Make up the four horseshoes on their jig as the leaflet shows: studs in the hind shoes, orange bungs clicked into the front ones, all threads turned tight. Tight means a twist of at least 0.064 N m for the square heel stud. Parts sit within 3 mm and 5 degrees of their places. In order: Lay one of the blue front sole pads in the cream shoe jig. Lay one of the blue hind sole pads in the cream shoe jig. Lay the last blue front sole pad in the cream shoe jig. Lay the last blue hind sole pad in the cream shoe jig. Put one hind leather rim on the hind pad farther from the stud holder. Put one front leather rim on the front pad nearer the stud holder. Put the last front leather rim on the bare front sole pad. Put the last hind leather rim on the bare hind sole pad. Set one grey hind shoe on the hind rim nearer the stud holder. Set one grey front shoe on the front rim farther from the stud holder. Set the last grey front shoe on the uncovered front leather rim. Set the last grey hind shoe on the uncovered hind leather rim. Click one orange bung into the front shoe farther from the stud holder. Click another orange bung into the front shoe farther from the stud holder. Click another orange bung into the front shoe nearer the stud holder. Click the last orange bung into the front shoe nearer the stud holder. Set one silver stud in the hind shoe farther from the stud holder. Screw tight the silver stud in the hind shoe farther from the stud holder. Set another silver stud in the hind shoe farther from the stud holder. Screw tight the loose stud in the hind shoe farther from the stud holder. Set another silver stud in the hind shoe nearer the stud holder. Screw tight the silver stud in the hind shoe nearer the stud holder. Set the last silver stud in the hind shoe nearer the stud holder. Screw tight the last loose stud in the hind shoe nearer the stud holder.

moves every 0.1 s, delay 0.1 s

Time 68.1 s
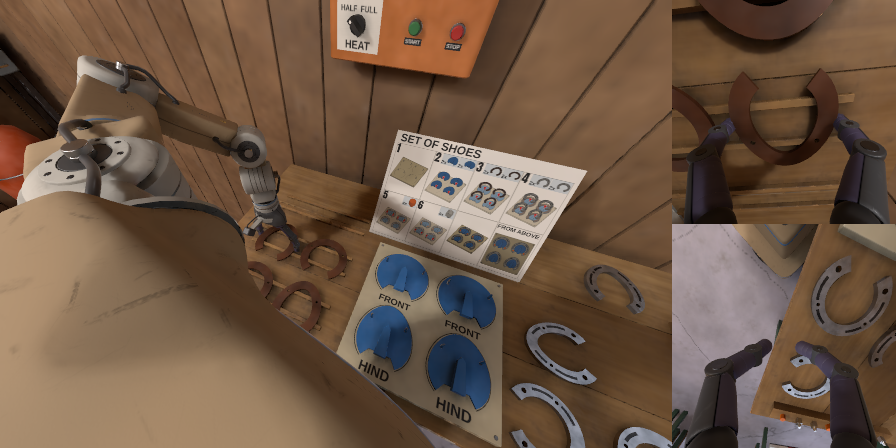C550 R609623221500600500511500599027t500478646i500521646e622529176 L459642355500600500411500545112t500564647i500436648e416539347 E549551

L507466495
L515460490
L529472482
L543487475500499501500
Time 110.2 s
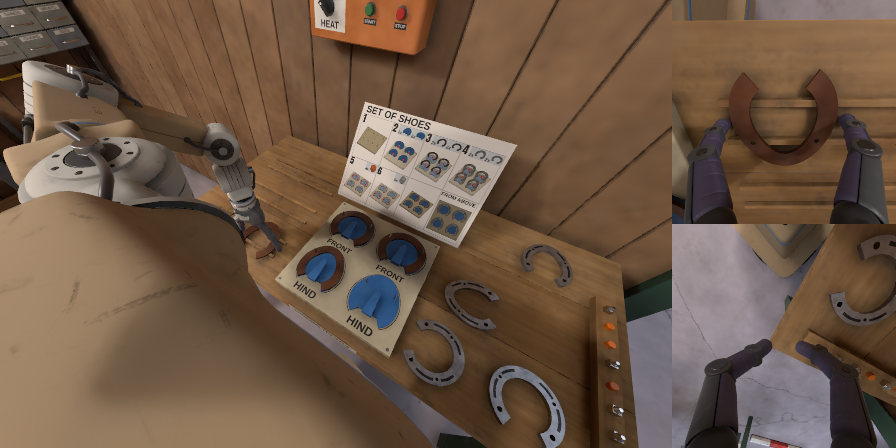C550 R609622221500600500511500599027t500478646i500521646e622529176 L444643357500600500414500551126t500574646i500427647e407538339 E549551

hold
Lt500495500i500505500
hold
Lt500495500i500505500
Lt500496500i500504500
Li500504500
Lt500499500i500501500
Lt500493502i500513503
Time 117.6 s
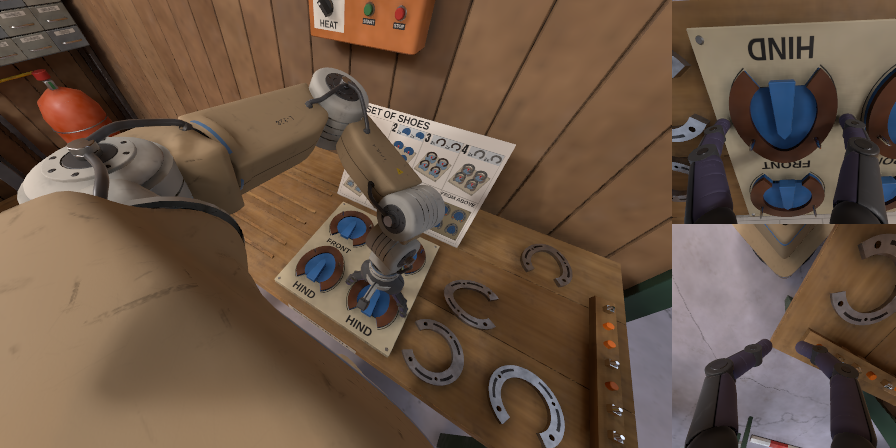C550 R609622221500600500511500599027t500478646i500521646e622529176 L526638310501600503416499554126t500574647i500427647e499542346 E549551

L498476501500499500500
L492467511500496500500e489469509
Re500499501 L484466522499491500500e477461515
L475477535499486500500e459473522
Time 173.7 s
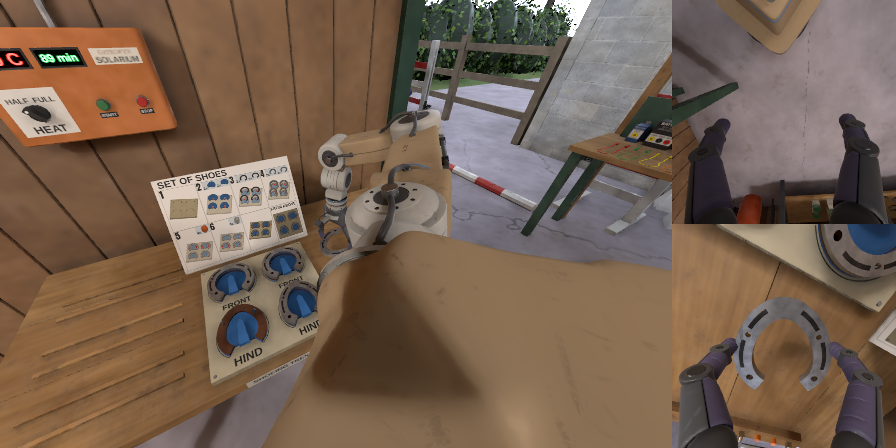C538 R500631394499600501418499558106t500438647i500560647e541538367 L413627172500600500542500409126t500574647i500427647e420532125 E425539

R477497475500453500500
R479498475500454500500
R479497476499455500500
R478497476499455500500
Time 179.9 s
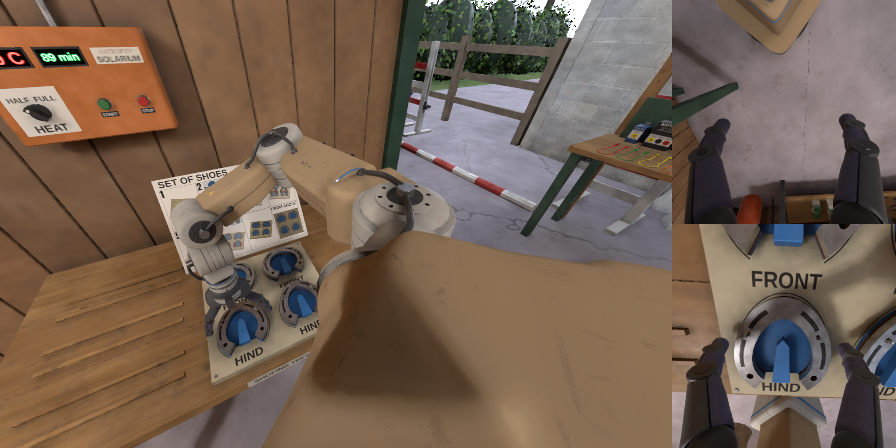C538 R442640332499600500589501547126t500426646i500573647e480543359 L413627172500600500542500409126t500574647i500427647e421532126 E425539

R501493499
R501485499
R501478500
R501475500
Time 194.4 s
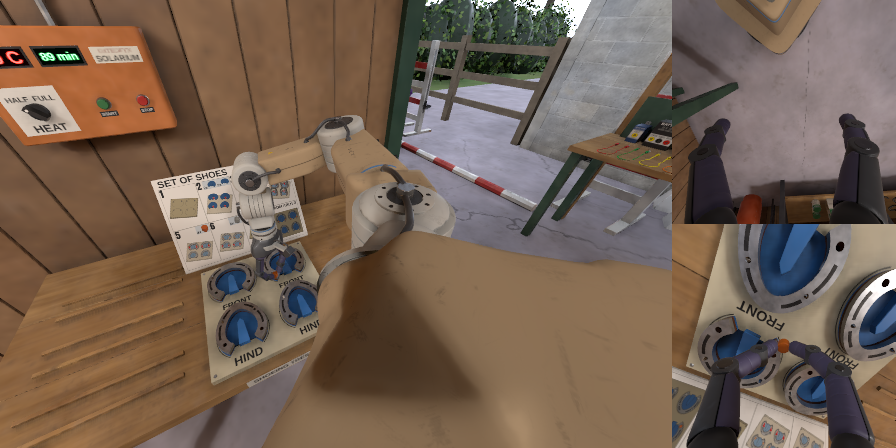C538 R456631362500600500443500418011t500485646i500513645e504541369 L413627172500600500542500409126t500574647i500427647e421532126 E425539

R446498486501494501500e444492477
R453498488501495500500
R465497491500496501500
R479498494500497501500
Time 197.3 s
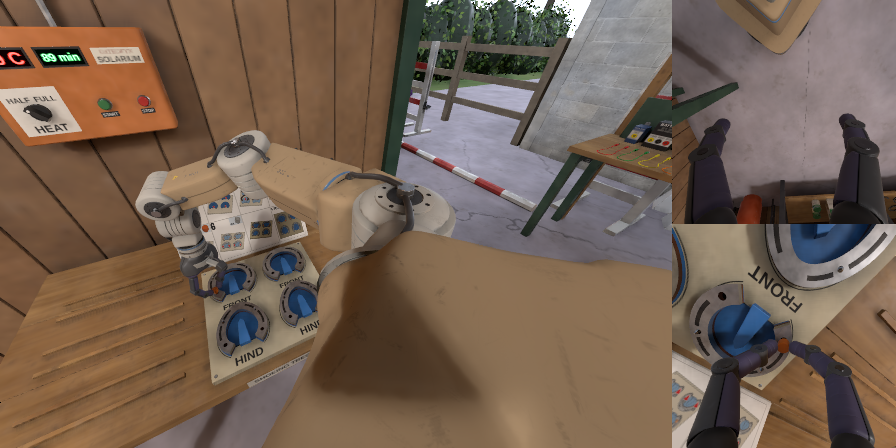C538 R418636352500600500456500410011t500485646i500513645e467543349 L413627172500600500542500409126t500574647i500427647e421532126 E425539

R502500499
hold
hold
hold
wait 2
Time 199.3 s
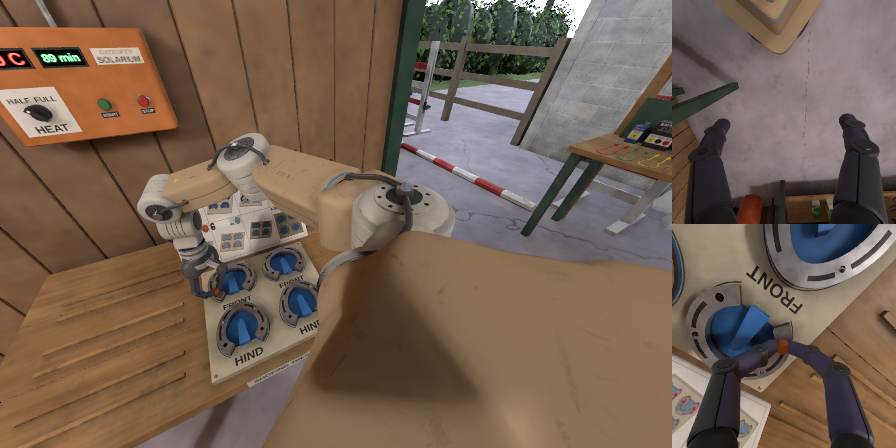C538 R418637352500600500456500410008t500486645i500511644e467544349 L413627172500600500542500409126t500574647i500427647e421532126 E425539

hold
R501505499t500528485i500464477
R501506499t500537475i500454462
R502507499t500537474i500454461
R502508498t500537474i500454462
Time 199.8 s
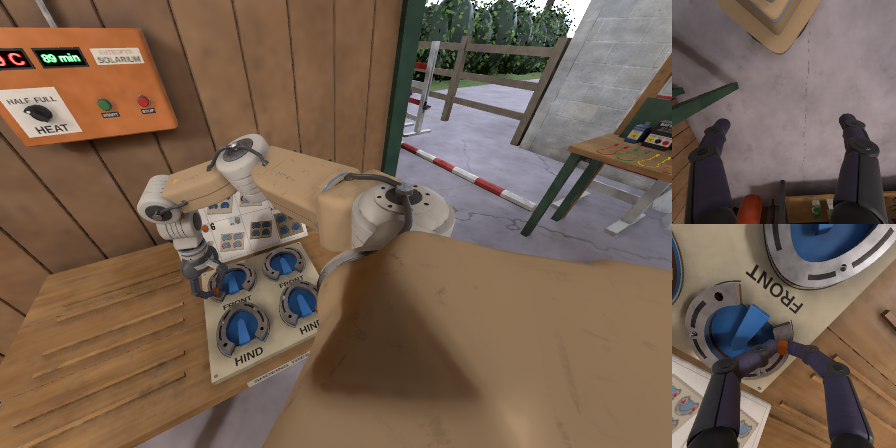C538 R418637353500600500455500410007t500486645i500510644e466544349 L413627172500600500542500409126t500574647i500427647e421532126 E425539

R502508498
R502508498
R502509498
R502510498
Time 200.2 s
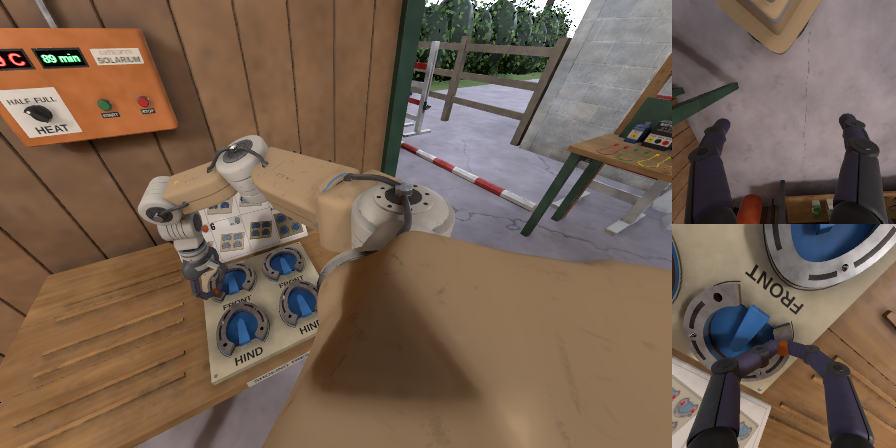C538 R418638353500600500455500410007t500487644i500510643e466545349 L413627172500600500542500409126t500574647i500427647e421532126 E425539

R502511498
R503512498
hold
hold
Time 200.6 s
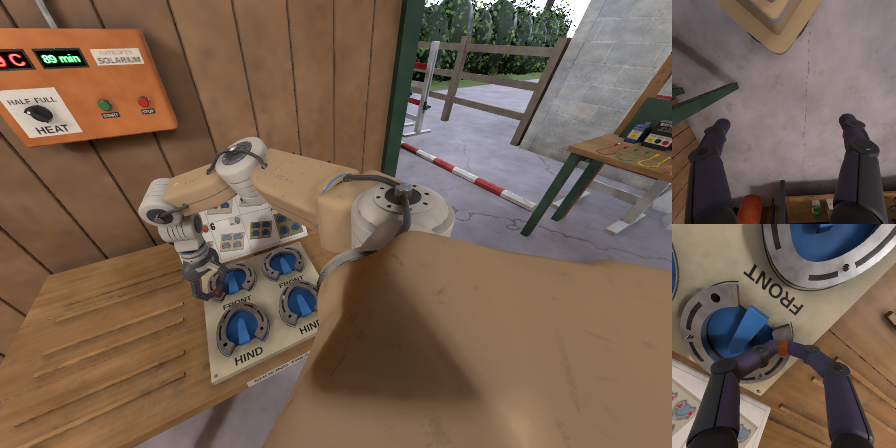C538 R417639353500600500455500410007t500487644i500510643e466545349 L413627172500600500542500409126t500574647i500427647e420532127 E425539

R502504499t500533480i500459471
R502499499t500528485i500465478
R502498499t500523489i500471484
Rt500517493i500478490
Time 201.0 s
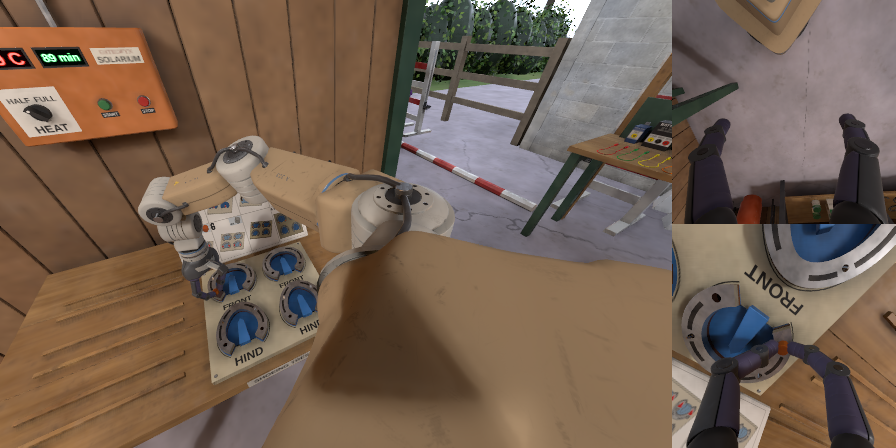C538 R418638352500600500456500410007t500486645i500510644e467545348 L413627172500600500542500409126t500574647i500427647e421532126 E425539

R502498499t500511496i500487495
Rt500509497i500490497
Rt500508497i500492497
Rt500505499i500497499
Ri500496499
hold
Rt500504499i500496499
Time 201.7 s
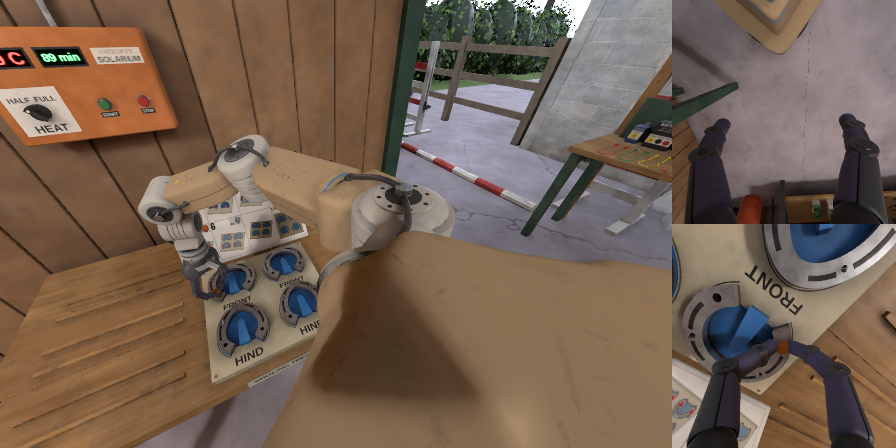C538 R418638352500600500456500410011t500485646i500512645e467544349 L413627172500600500542500409126t500574647i500427647e421532126 E425539

R501499499t500501499i500499499
Rt500499500i500501500
Rt500497500i500503500
Rt500495500i500505500
Rt500496500i500504500
Ri500504501
Ri500503501
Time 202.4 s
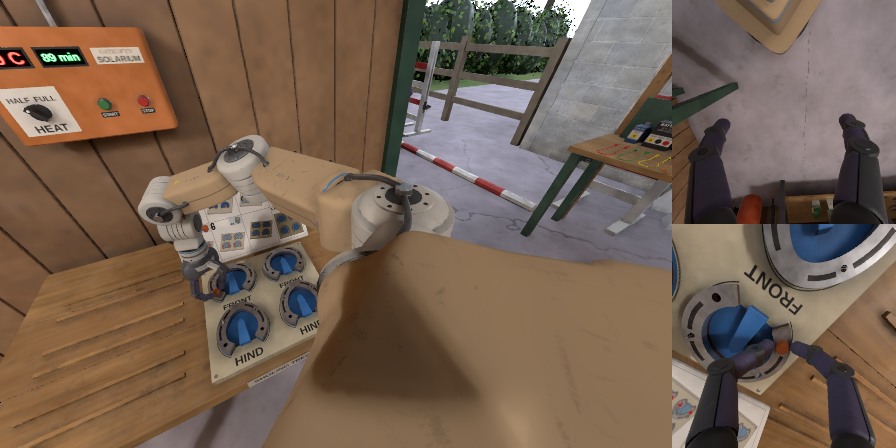C538 R418638352500600500456500410021t500479646i500517645e467545348 L413627172500600500542500409126t500574647i500427647e421532126 E425539

Ri500503501
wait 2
R502496500
R502492500
R502489499
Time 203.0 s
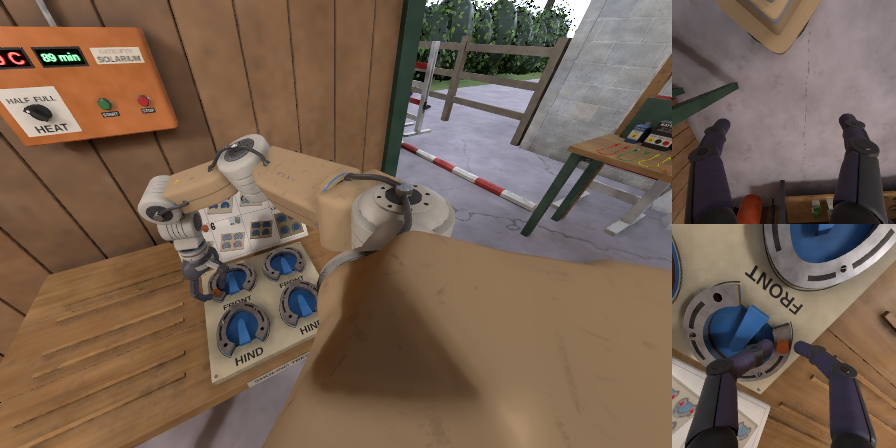C538 R418637352500600500456500410024t500479646i500519646e467544349 L413627172500600500542500409126t500574647i500427647e421532126 E425539

R502487499i500501501
R502488500
R501491501i500501500
R501495500
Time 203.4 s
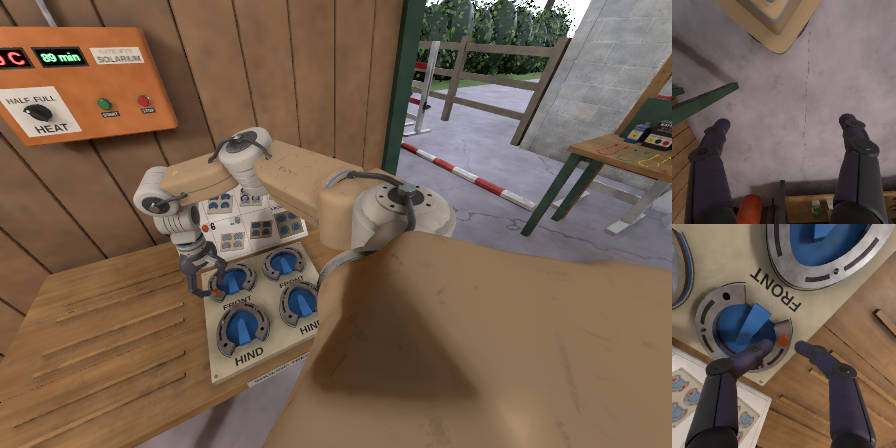C538 R418633352500600500456500410025t500479646i500520647e468541350 L413627172500600500542500409126t500574647i500427647e421532126 E425539

hold
hold
Rt500506500i500495500
hold
Rt500506500
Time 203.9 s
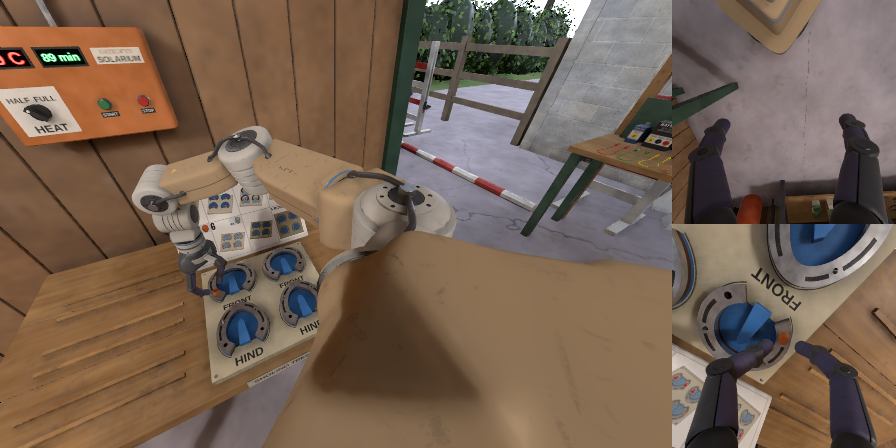C538 R418632352500600500456500410023t500480646i500520646e468541350 L413627172500600500542500409126t500574647i500427647e421532126 E425539

Rt500506500i500495500
Rt500506500i500495500
Rt500506500i500495500
Rt500506500i500495500
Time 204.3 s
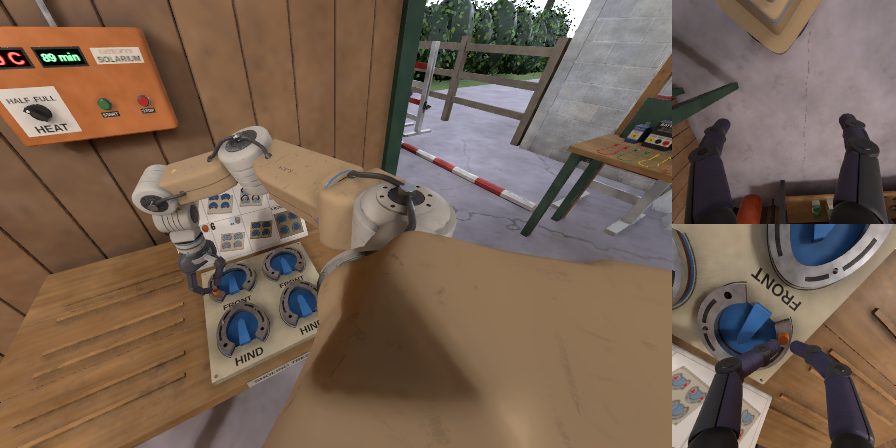C538 R418632352500600500456500410007t500490646i500513647e468541350 L413627172500600500542500409126t500574647i500427647e421532126 E425539

Rt500505500i500495500
Ri500495500
Ri500495500
Rt500505498i500493497
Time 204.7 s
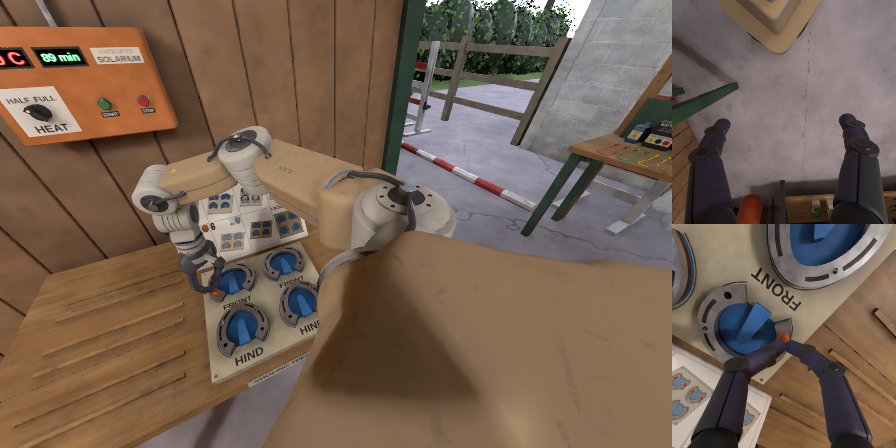C538 R418632352500600500456500410000t500494647i500508647e468541350 L413627172500600500542500409126t500574647i500427647e421532126 E425539

Rt500510495i500486493
Rt500504498i500494497
Rt500504498i500495498
R502502500t500503498
R502505501i500495498
R502505500
R502503499i500496498
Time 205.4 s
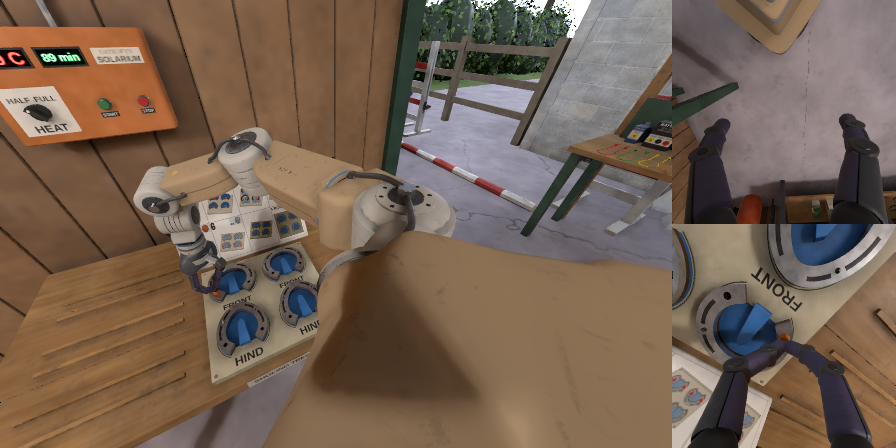C538 R418634353500600500456500410000t500495646i500508647e468542349 L413627172500600500542500409126t500574647i500427647e421532126 E425539

R502503499
R502503499t500503498
R502505500
R502506500t500507497i500493497
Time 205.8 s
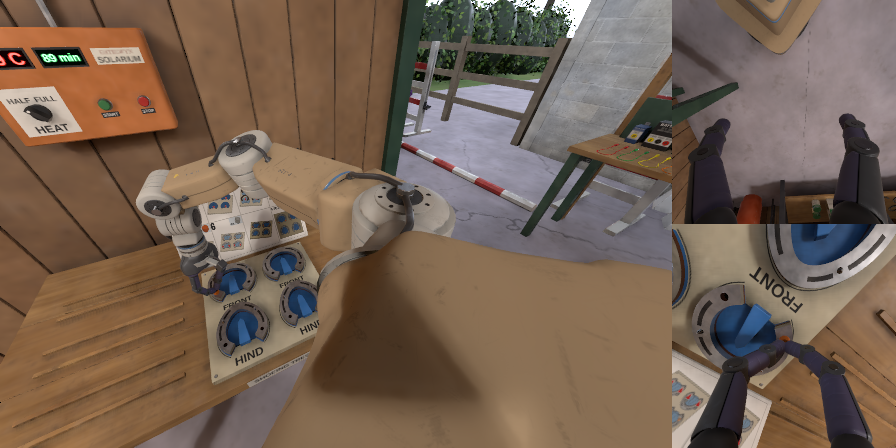C538 R418635353500600500456500410000t500494646i500507646e467543350 L413627172500600500542500409126t500574647i500427647e421532126 E425539

R502509500t500507498
R502511500
Rt500508497i500492498
R502511500t500509497i500491497
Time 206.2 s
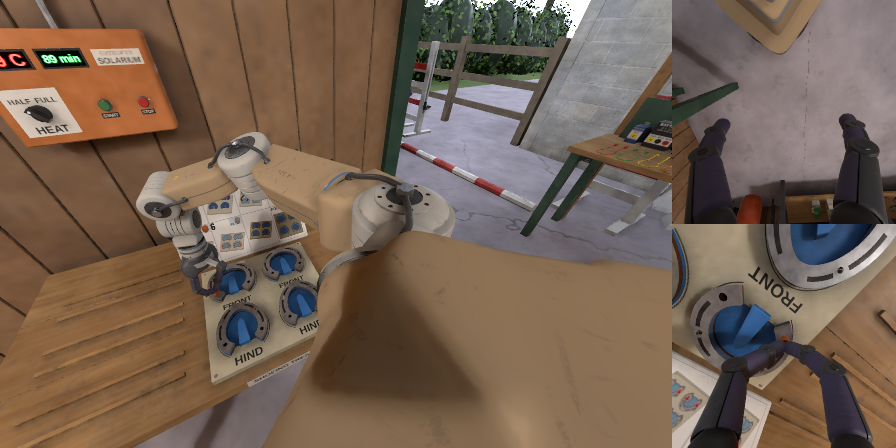C538 R418636353500600500456500410000t500494646i500507645e466544350 L413627172500600500542500409126t500574647i500427647e420532127 E425539

Rt500510497i500489497
Rt500511496i500487496
R502510500
R502507500t500513495i500485494
R502503500t500513494i500484493
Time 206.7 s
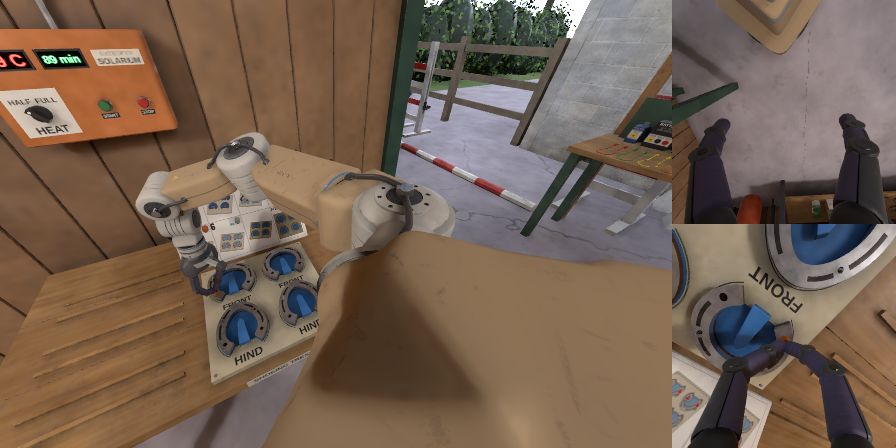C538 R418635353500600500456500410000t500495646i500507645e466543349 L413627172500600500542500409126t500574647i500427647e420532127 E425539

R502499500t500514494i500483493
R502493500t500514493i500482492
R501487500500500501500t500515493i500481491
R502485499t500514492i500479489
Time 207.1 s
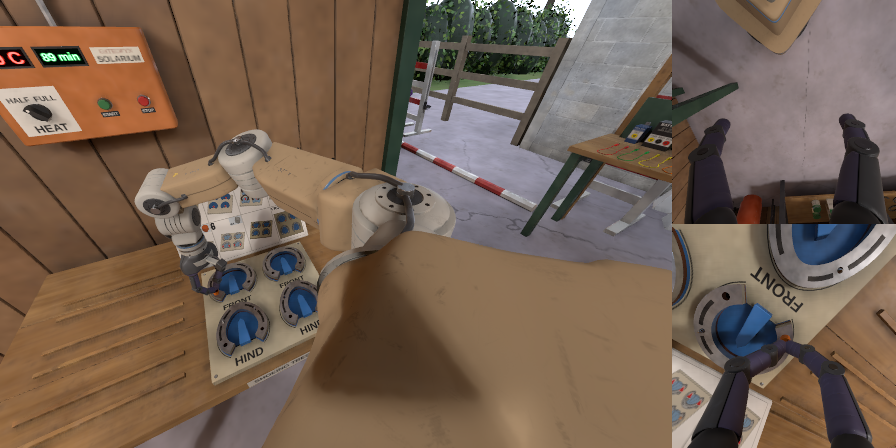C538 R418633353500600500456500410000t500496646i500507646e468542350 L413627172500600500542500409126t500574647i500427647e421532126 E425539

R502487499i500478489
R502491499t500515491i500477487
R501495500t500516491i500475487
Rt500517490i500475486
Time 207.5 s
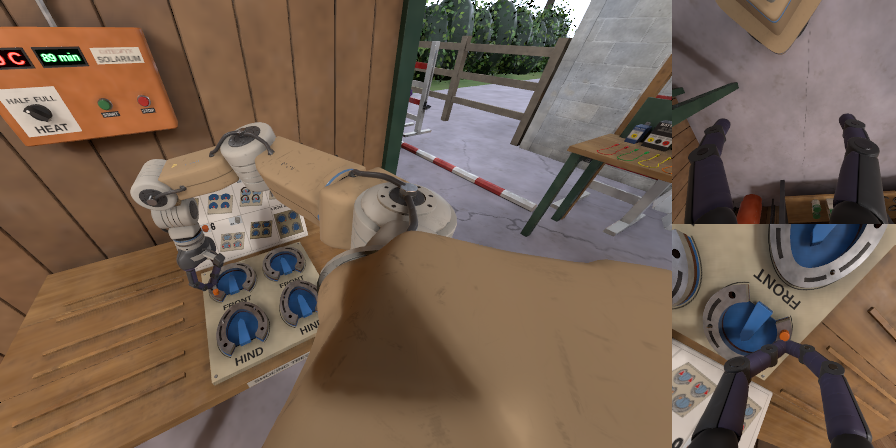C538 R418629353499600500456499410000t500496646i500507646e469540351 L413627172500600500542500409126t500574647i500427647e421532126 E425539

Ri500474485
R502499499t500511494i500482491
R503499498500499500500t500504497i500492496
R509496493500495500500t500501499i500497499
R517494486500489500500t500501499
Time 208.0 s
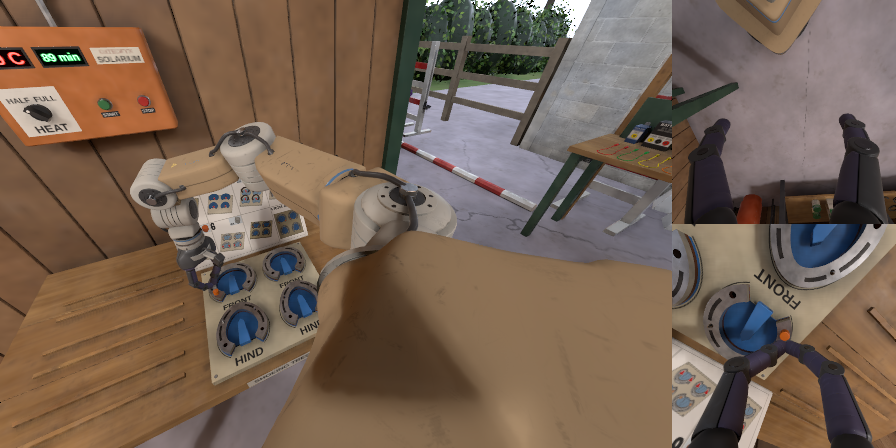C538 R419629352500600500457500410000t500495646i500507646e470539352 L413627172500600500542500409126t500574647i500427647e421532126 E425539

R529494474500481500500i500498499e517490515
R538496465500474500500e519486514
R544496460500470500500e518489512
R545496460500470499500e513493509
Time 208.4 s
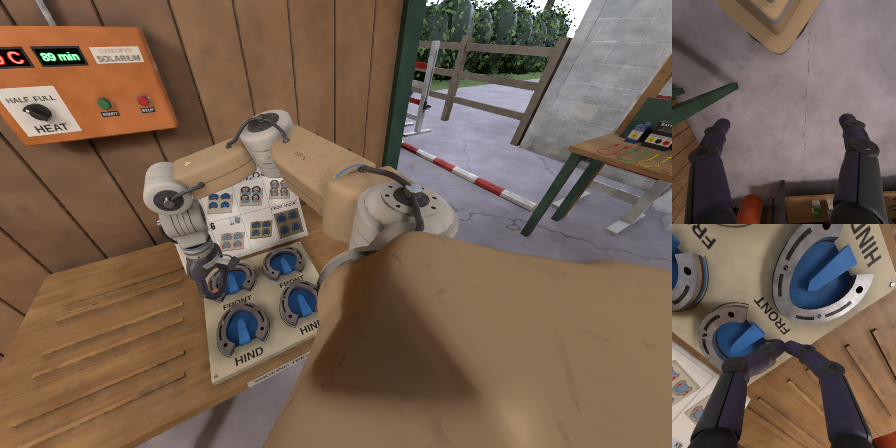C538 R432627340499600501487500401000t500494646i500508646e479534358 L413627172500600500542500409126t500574647i500427647e421532126 E425539

R542497463499472499500i500497499
R536497468499475499500
R527497476499482499500
R517498485500489499500
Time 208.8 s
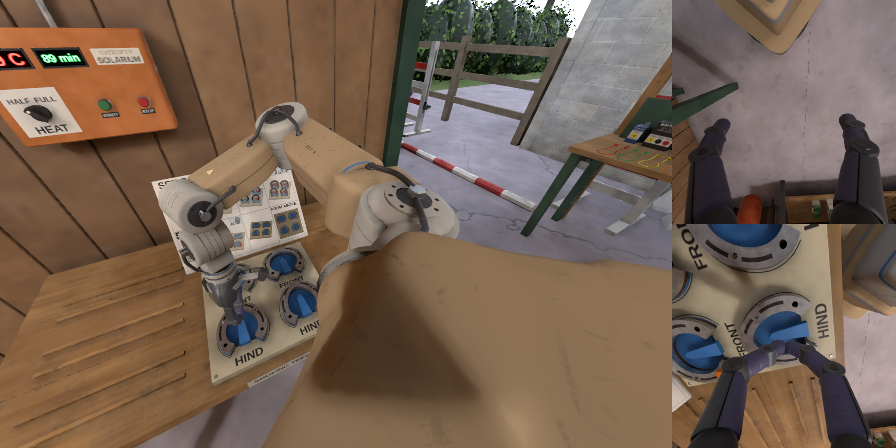C538 R449627325499600500527500404000t500494646i500508646e482534361 L413627172500600500542500409126t500574647i500427647e421532126 E425539

R508499493500494499500
hold
hold
hold
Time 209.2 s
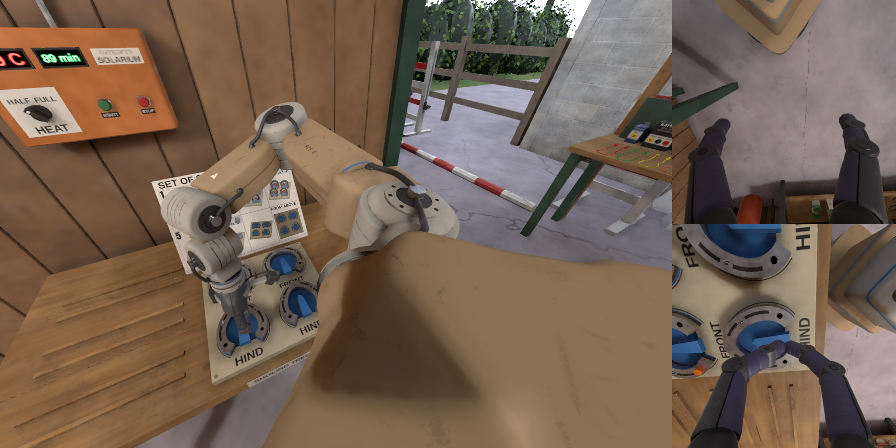C538 R451627323500600500534500406000t500494646i500508646e481534360 L413627172500600500542500409126t500574647i500427647e421532126 E425539

hold
B499498501
B496491502
R502499500 B492482503
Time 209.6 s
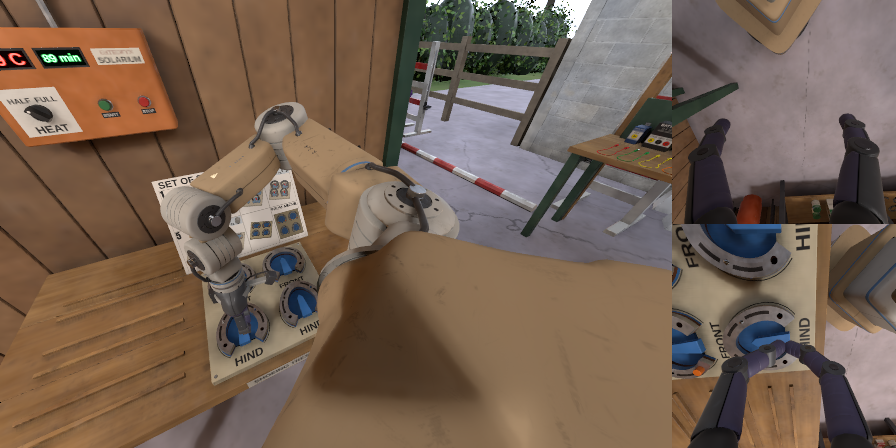C538 R452627323500600500534500406000t500494646i500508646e482534361 L414627172500600500542500409126t500574647i500427647e422532127 E425539

B487472505
B483463507
B481457508
B479453509
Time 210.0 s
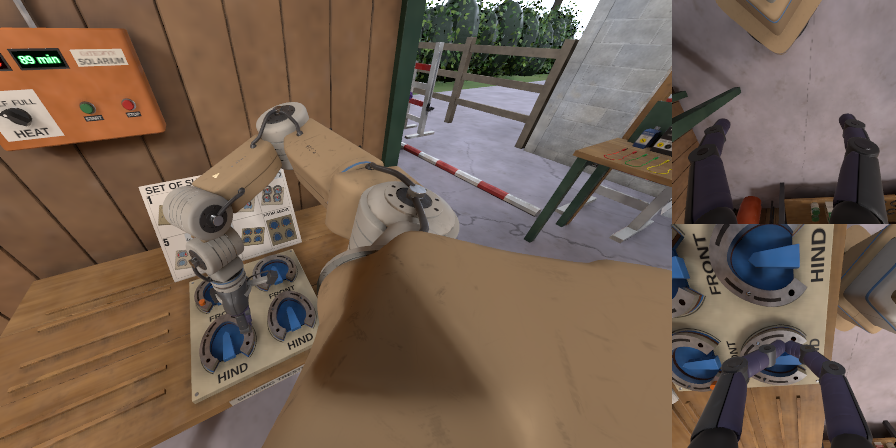C538 R452627323500600500534500406000t500494646i500508646e482534361 L414627172499600500542500409126t500574647i500427647e421532126 E425539

B477449509
B476447509
B477449509
B478452509
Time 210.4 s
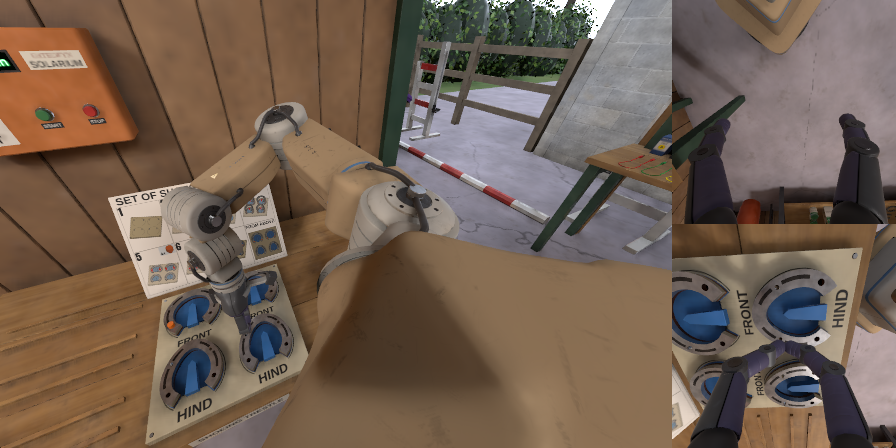C538 R452627323500600500534500406000t500494646i500508646e480534358 L413627172500600500542500409126t500574647i500427647e419532124 E425539

B481457508
B484464507
B487471506
B490479504
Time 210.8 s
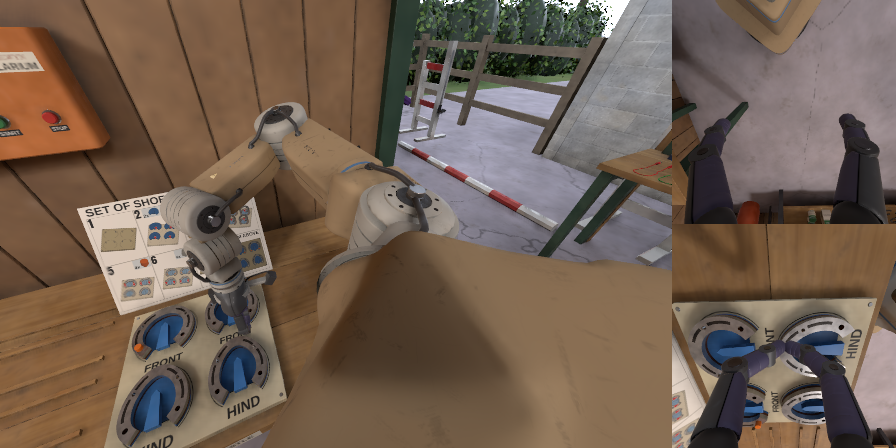C538 R451627323500600500534500406000t500494646i500508646e480534358 L413627172500600500542500409126t500574647i500427647e419532124 E425539

B495489502
hold
hold
hold
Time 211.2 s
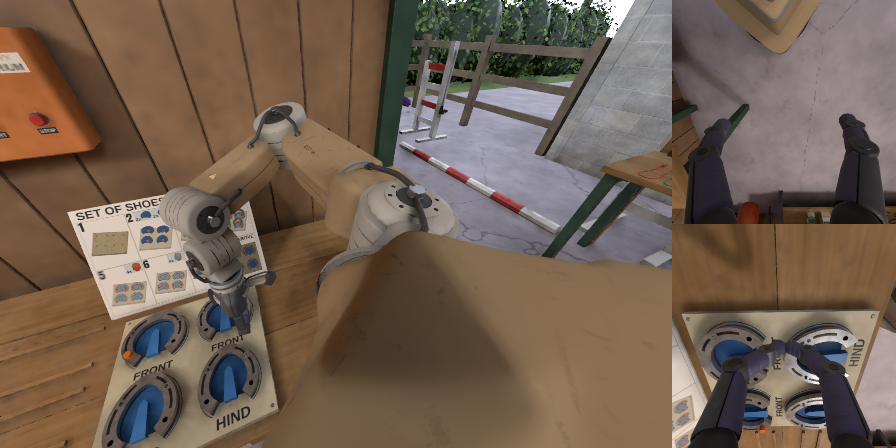C538 R451627323500600500534500406000t500494646i500508646e481534360 L413627172500600500542500409126t500574647i500427647e421532126 E425539

hold
hold
E510503
Ri500496499 E533509
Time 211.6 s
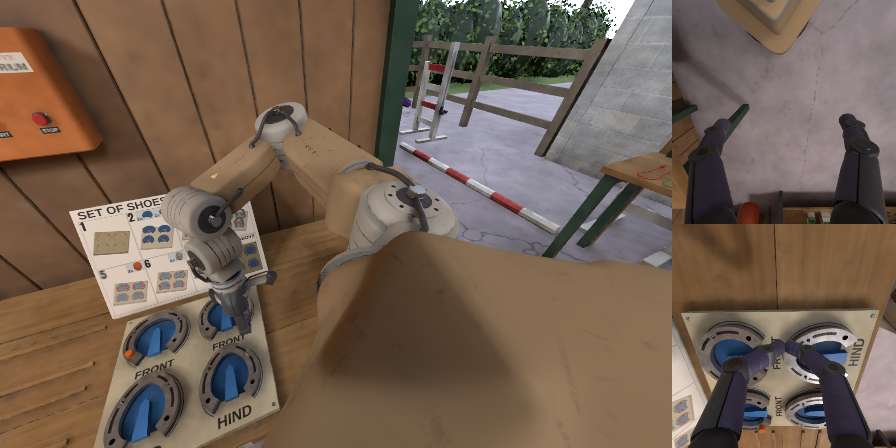C538 R452627323500600500533500406000t500494646i500508646e482534360 L413627173500600500541500409126t500574647i500427647e420532127 E425539

E559517
E571520
E562518
hold
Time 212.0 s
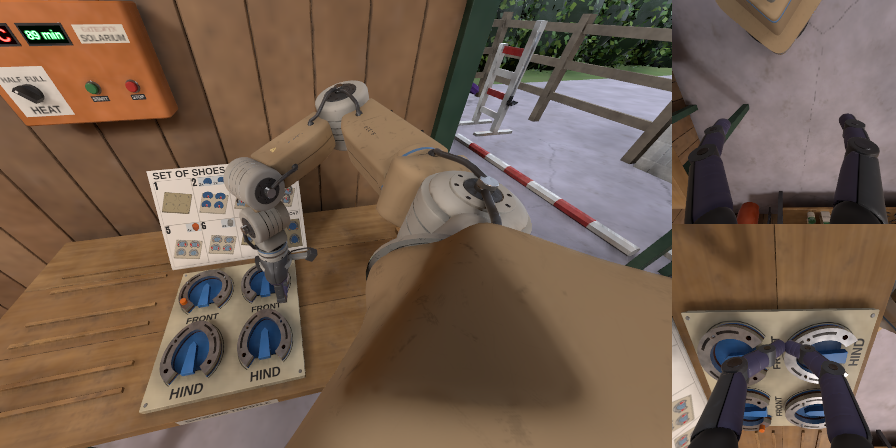C543 R478625334500600500508500400000t500494646i500507646e517532362 L401626199500600500516500401126t500574647i500427647e396531152 E440543

L501499499
hold
hold
hold
hold
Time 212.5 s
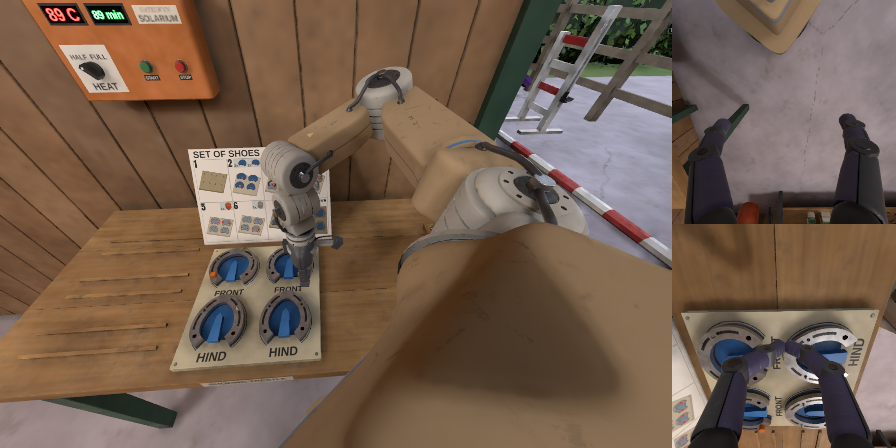C544 R484625336500600500502500400000t500494646i500507646e524532361 L399625205500600500510500401126t500574647i500427647e392530159 E444544

hold
R511500503500504500500t500501499i500498499
R524503507500510500500t500495500i500504500
R540506512500517500500t500488500i500511500
R551507516500522500500t500486500i500513501
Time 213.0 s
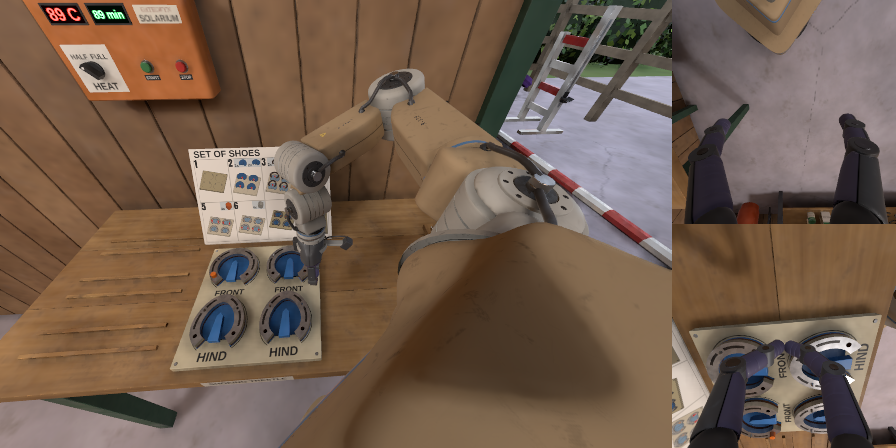C544 R494627339500600500487500401005t500489646i500511646e535534363 L399625205500600500510500401126t500574647i500427647e392530159 E444544

R556507518500524500500
R557506518500524500500
R558504517500524500500t500499500i500501500
R559501516500525500500
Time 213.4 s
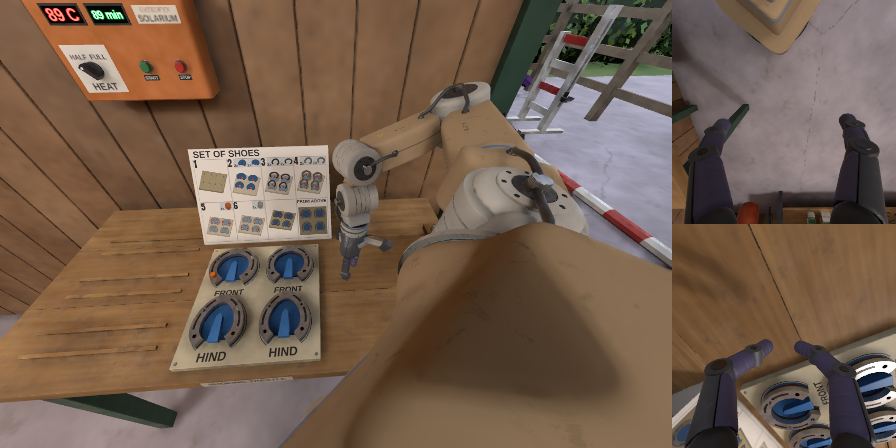C544 R515629346499600499456499410025t500479646i500520647e557537361 L399625205500600500510500401126t500574647i500427647e392530159 E444544

R559499511500525499500t500501500
R560499507500525499500
R560500503501525500500t500501500i500499500e551494458
R560499500501524500500e541480458 Le500500500
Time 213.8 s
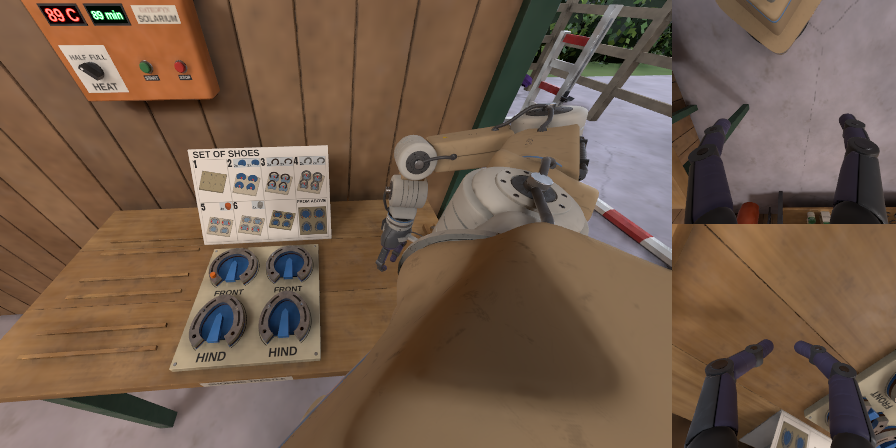C544 R541630351499600499426498433024t500480646i500520647e587541346 L399625205500600500510500401126t500574647i500427647e391531159 E444544

R561498500501524499500
R561498499501525499500
R559499498500524500500
R556499497500523500500e517494462
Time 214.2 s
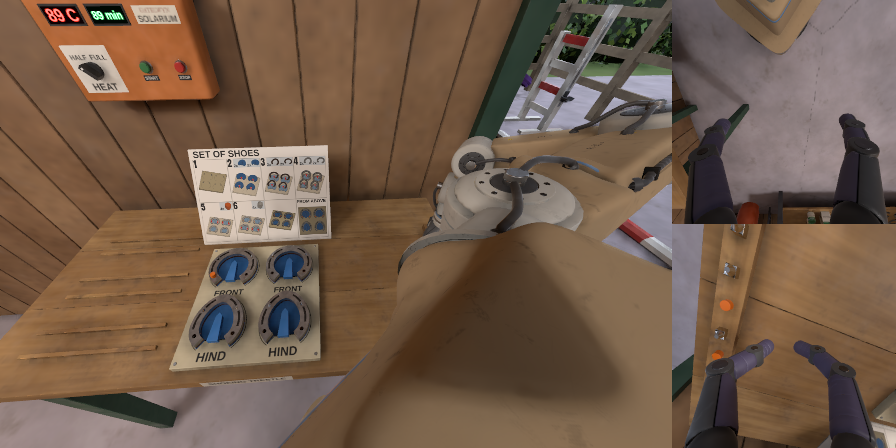C544 R570630352499600500405499469023t500480646i500519647e605532322 L399625205500600500510500401126t500574647i500427647e391531159 E444544

R549502497500520499500e513499469
R535505498500514499500
R521509498500508499500
R509511499501504500500
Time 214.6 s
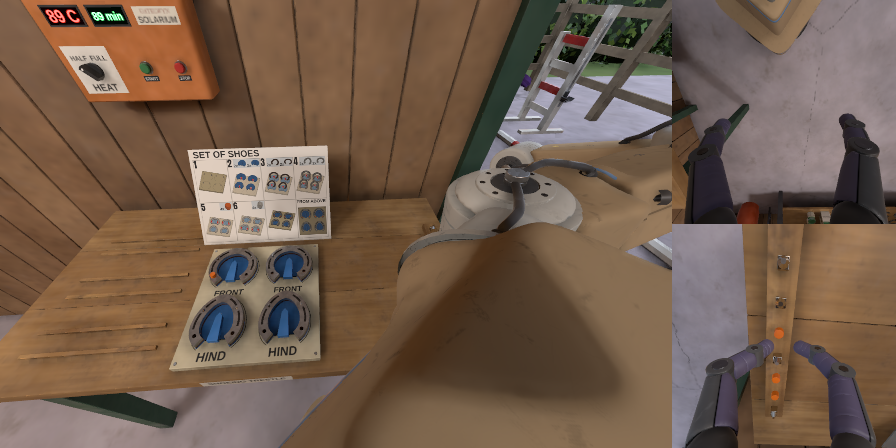C544 R587633351500600499400500491022t500480646i500519647e609533313 L399625205500600500510500401126t500574647i500427647e391531160 E444544

R503507499
hold
hold
hold
hold
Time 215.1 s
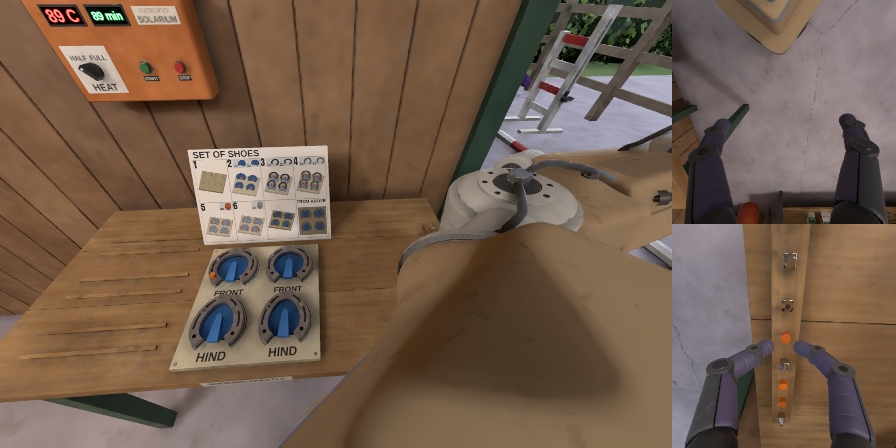C544 R588635351499600500400499492022t500480646i500519647e609534312 L399625205500600500510500401126t500574647i500427647e391531159 E444544

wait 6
R499503499
R498508499500500499500
R499510500
R499510500
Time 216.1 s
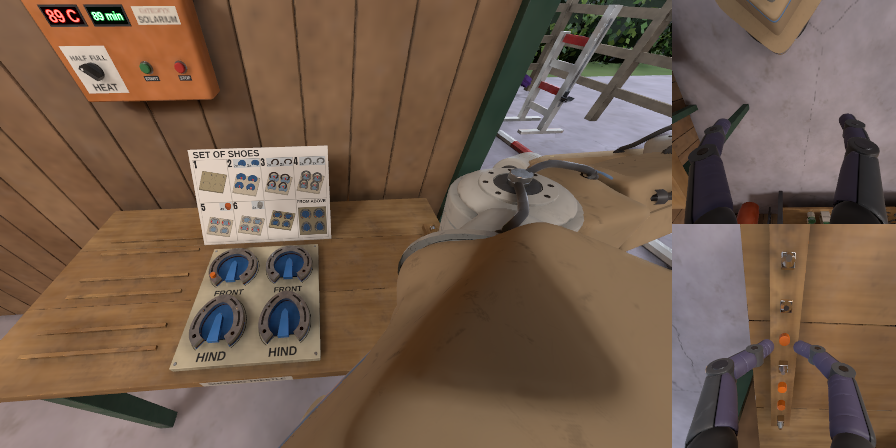C544 R587638351500600500400500492022t500480646i500519647e609535314 L399625205500600500510500401126t500574647i500427647e391531159 E444544

R500507499
R501504499
hold
R500500499
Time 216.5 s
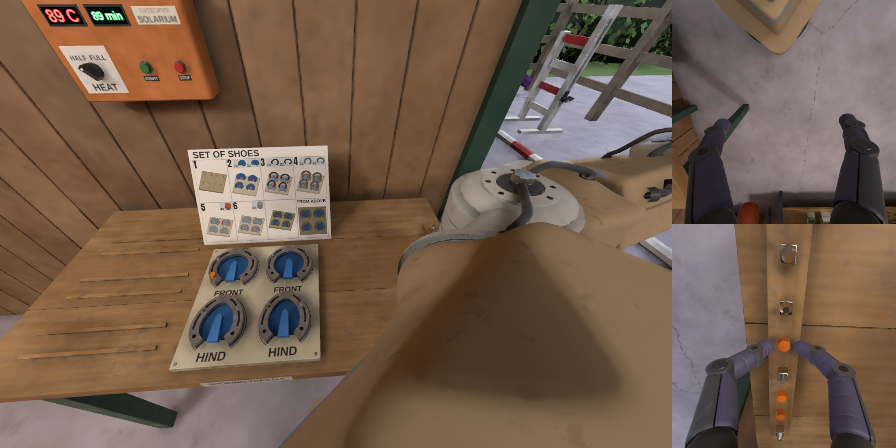C544 R587641351500600500400500492022t500480646i500519647e608537315 L399625205500600500510500401126t500574647i500427647e391531159 E444544

hold
hold
hold
hold
Ri500501500
hold
Ri500502500
Ri500502501
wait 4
Rt500504500i500497501
hold
Rt500504500i500496500
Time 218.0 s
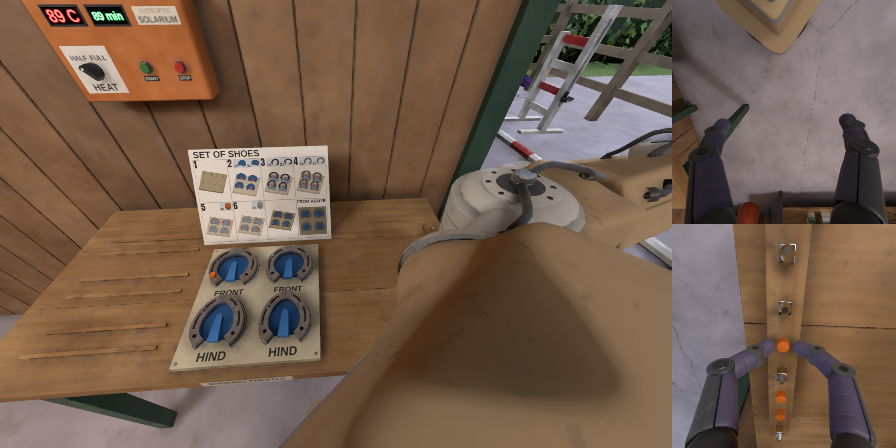C544 R587641351500600500400500492020t500482646i500518647e608537315 L399625205500600500510500401126t500574647i500427647e391531160 E444544

Rt500503499i500496499
Rt500504499i500492498
hold
Rt500503499
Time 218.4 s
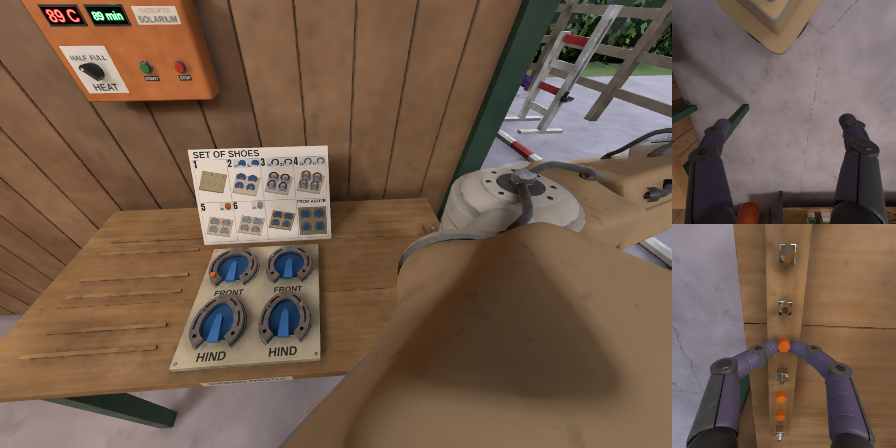C544 R587641351500600500400500493012t500485645i500513646e608537315 L399625205500600500510500401126t500574647i500427647e391531159 E444544

R500499499t500503499
Rt500504499
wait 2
R500489499
R498478499
